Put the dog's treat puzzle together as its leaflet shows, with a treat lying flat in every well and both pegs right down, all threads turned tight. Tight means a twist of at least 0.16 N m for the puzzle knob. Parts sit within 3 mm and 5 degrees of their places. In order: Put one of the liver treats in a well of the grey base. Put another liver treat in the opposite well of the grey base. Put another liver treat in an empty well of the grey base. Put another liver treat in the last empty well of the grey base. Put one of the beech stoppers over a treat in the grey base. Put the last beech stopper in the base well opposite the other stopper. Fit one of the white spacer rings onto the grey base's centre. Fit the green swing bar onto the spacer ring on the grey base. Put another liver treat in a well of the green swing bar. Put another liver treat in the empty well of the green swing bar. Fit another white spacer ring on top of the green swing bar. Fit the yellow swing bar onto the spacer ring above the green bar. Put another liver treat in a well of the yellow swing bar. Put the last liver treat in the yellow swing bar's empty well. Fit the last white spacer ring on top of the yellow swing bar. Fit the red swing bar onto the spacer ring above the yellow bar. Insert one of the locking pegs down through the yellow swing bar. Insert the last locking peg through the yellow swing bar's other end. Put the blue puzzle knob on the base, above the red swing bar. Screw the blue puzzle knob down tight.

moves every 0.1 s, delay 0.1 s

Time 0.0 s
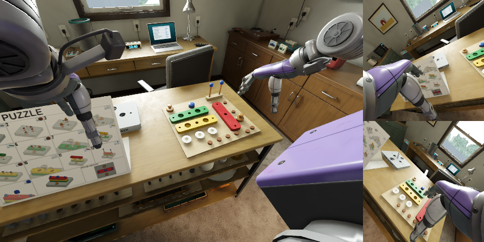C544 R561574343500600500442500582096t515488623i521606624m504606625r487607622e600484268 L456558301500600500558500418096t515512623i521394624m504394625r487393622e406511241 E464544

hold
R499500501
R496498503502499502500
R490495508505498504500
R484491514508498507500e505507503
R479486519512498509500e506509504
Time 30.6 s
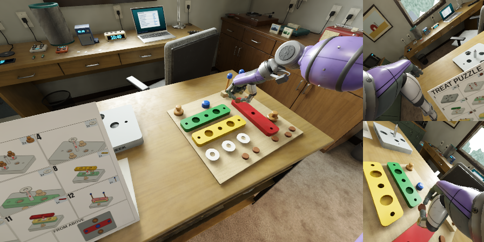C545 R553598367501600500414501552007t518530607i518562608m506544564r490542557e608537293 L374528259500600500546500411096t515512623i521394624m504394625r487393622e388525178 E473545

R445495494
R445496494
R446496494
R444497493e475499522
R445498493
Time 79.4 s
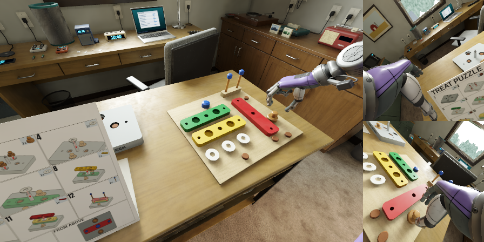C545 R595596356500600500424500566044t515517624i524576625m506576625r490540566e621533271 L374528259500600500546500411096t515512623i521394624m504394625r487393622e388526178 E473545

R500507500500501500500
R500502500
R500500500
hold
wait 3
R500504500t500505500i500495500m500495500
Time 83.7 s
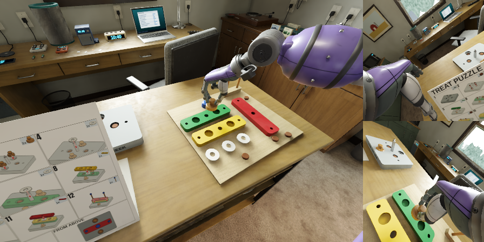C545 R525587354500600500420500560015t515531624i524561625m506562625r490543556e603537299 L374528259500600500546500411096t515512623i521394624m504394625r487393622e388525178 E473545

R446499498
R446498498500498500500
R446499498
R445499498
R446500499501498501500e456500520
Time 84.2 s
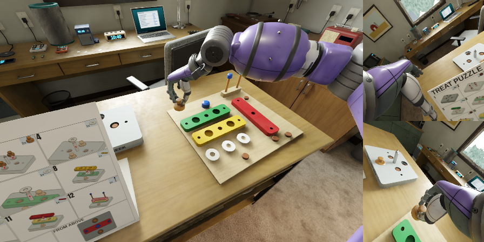C545 R495586353500600500419501558015t515531624i524561625m506562625r490543556e582539313 L374528259500600500546500411096t515512623i521394624m504394625r487393622e388525178 E473545

R446500498e455499517
R446500498501498500500e453501514
R446501498e451502511
R447500499500499500500e449499508
R446501498500498501500
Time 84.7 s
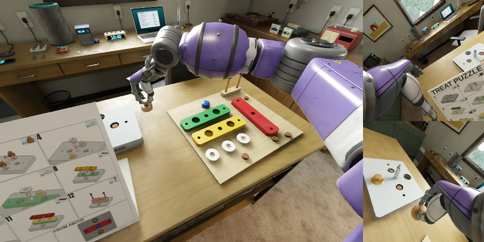C545 R462586352501600500417501555015t515531624i524561625m506562625r490543556e555539320 L374528259500600500546500411096t515512623i521394624m504394625r487393622e388525178 E473545

R447502498
R445503498501498501500
R446504499
R450506499501499500500
R457507499501499500500e451500486
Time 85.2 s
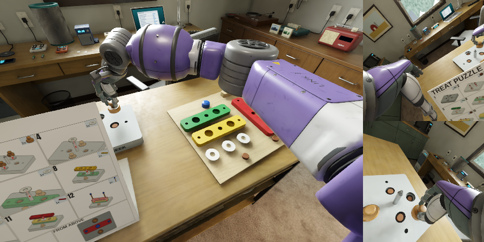C545 R434588351501600500415501553015t515531624i524561625m506562625r490543556e526541317 L374528259500600500546500411096t515512623i521394624m504394625r487393622e388525178 E473545

R468510499e463501487
R479512500501499501500
R490514501
R496512501
R500507501
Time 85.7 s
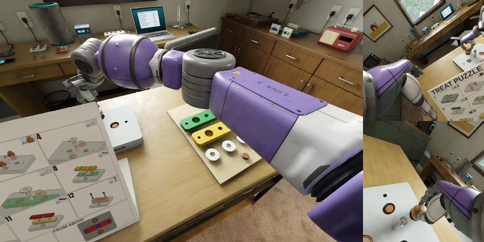C545 R423594351500600500414500552015t515531624i524561625m506562625r490543556e514543312 L374528259500600500546500411096t515512623i521394624m504394625r487393622e388525178 E473545

hold
hold
R500500500
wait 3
R500501500
R500503500
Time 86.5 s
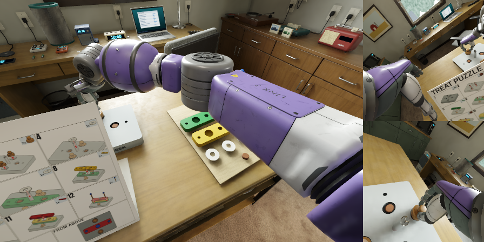C545 R423595351500600501414500552015t515531624i524561625m506562625r490543556e514544312 L374528259500600500546500411096t515512623i521394624m504394625r487393622e388525178 E473545

R500506500
R500507500
R500507500
R500506500
R500507499
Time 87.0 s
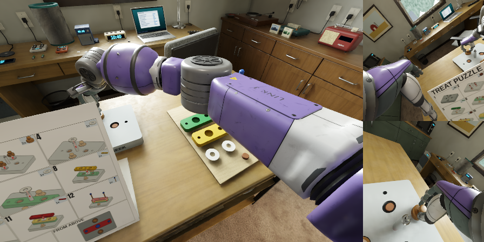C545 R423598352500600501414499552015t514531624i524561625m506562625r490543556e514545312 L374528259500600500546500411096t515512623i521394624m504394625r487393622e388525178 E473545

R500508499
Rt503515495
hold
hold
hold
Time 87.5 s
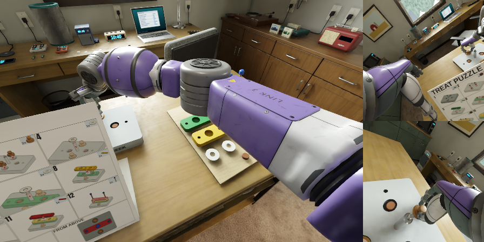C545 R423600351500600501414500552015t515531624i524561625m506562625r490543556e514546312 L374528259500600500546500411096t515512623i521394624m504394625r487393622e388525178 E473545

R500499500t501508498i499496499m500496499
Rt499500500i500500501m500500501
Rt500499500i500501500m500501500
R500498499t500498500i500501500m500501500
R500494500t500498500i500502499m500502499
R501489500t500498500i500503500m500503500
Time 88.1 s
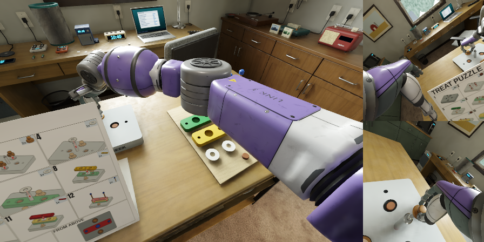C545 R423599351500600501414500552020t515528624i524563625m506564626r490543556e514545312 L374528259500600500546500411096t515512623i521394624m504394625r487393622e388525178 E473545

R506484498499499500500t500492500i500509500m500509500r500498504
R513484495499497500500t500487500i500514500m500514500r500499505
R525486491500495500500t500483500i500517500m500517500r500499505
R537490487500494500500t500485500i500515500m500515500r500499506e545494517
R546494484500493500500r500499505e554495515
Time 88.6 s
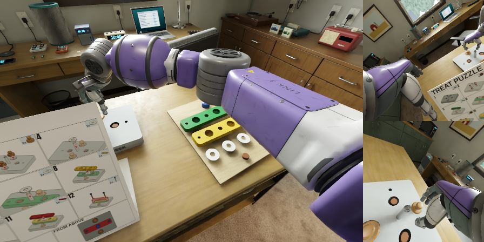C545 R434591347500600501411499546057t515511624i524583625m506583626r490541562e528542318 L374528259500600500546500411096t515512623i521394624m504394625r487393622e388525178 E473545

R550497482499492499500r500499504
R552499481499491499500
R553500480499491499500
R553501480499491500500
R552502481499491500500e552497493
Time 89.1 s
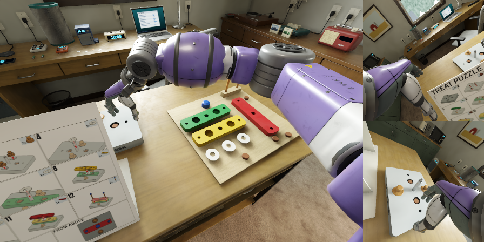C545 R461590337499600501405499532065t515506624i524587625m506587625r490540566e559543320 L374528259500600500546500411096t515512623i521394624m504394625r487393622e388525178 E473545

R553503481499491499500
R552503481499492499500
R553505480499492499500
R552505481499491499500
R552505481499491499500
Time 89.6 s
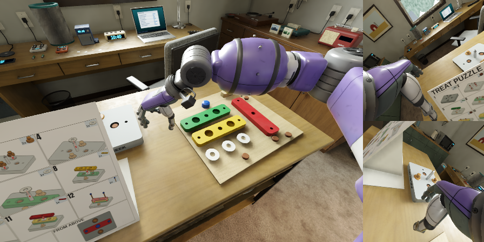C545 R490592326500600501401500516065t515506624i524587625m506587625r490540566e587541310 L374528259500600500546500411096t515512623i521394624m504394625r487393622e388525178 E473545

R551505481499491500500
R552507481499491500500
R551508482499492500500
R549511483499492499500
R543513484499492499500
